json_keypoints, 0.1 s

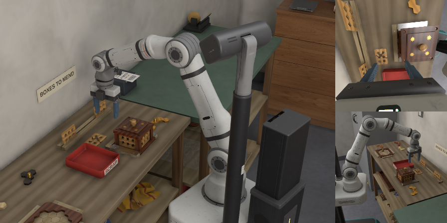R 589 91 141, 0 0 -100, -96 -28 0, 76. Base. Camera -743 1175 1167, 58 -63 -51, -73 -68 1
{"arm": {"points": [588.4, 90.8, 261.3, 634.5, 104.7, 141.4, 542.6, 77.4, 141.2]}, "base": [0.0, 0.0, 0.000]}

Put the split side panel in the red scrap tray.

{"arm": {"points": [618.3, 113.8, 239.9, 664.6, 128.0, 120.1, 572.8, 100.7, 119.6]}, "base": [-0.1, 0.0, 0.000]}
